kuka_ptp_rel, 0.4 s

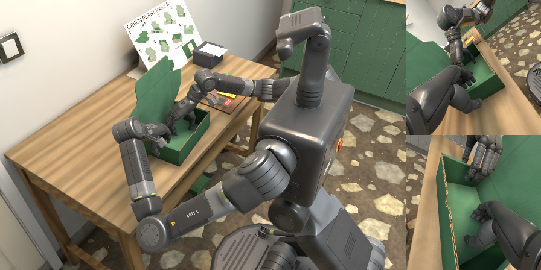R joints 49 28 -46 107 55 -78 -1, 467 -47 857, 0 0 -100, 55 83 0, 47, tips 15 15 124, 21 77 125, 4 78 125, -12 78 122, -28 81 109. L joints 47 33 -30 104 84 -87 -38, 446 109 906, 1 -14 -99, -8 99 -14, 46, tips 15 -19 124, 21 -81 126, 4 -78 125, -12 -75 122, -28 -81 110. Torso joints 255. Base. Camera -131 748 1767, 39 -61 -69, -84 -53 0

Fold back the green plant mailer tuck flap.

R: PTP_REL {A1 -0.10, A2 -0.05, A3 -0.16, A4 0.57, A5 -0.61, A6 -0.62, A7 1.36}
R: GRIP(47.6)
R: SET_index({index_x 0.2, index_y 1.9, index_z 0.3})
L: PTP_REL {A1 -2.76, A2 3.73, A3 14.80, A4 -1.41, A5 16.26, A6 1.51, A7 -4.16}
L: GRIP(57.9)
L: SET_index({index_x 0.1, index_y 2.8, index_z 0.6})
L: SET_middle({middle_x 0.0, middle_y 1.2, middle_z 0.5})
L: SET_ring({ring_x 0.0, ring_y -3.8, ring_z 0.1})
L: SET_little({little_x -0.1, little_y 1.2, little_z 0.0})
